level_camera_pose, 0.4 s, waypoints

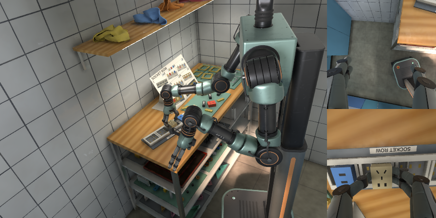R -92 962 1248, 0 100 0, -78 0 -63, 38, tips 0 -28 145, 12 28 146, -12 28 146. L -41 795 778, -29 96 6, 54 11 83, 126, tips 0 75 145, 12 -74 147, -12 -74 147. Base. Camera 1011, -9 56 82, 99 15 0
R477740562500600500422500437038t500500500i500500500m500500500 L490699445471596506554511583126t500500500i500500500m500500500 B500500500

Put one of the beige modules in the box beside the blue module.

R477741562500600500422499437024t500505499i500496499m500496499
